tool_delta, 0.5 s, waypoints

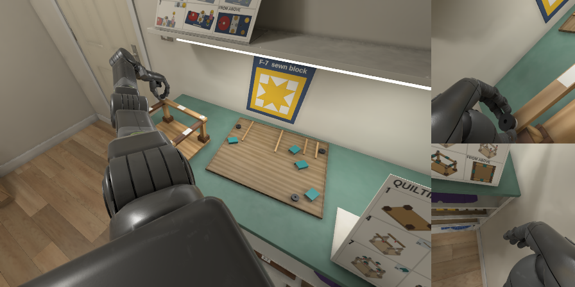R 430 414 -279, -24 97 -8, 92 26 30, 96, tips 15 -12 123, 21 106 124, 4 106 125, -13 107 122, -28 104 102. L -261 447 758, 4 100 4, -69 6 -72, 23, tips 16 -28 124, 24 -66 125, 7 -66 125, -10 -42 56, -22 -42 51. Base. Head 62 46. Camera 618, 0 72 69, 100 0 0

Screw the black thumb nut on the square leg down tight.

R500500500 L501500501494497423506t500503500i500496500m500496500r499501501l501500500 B500500500
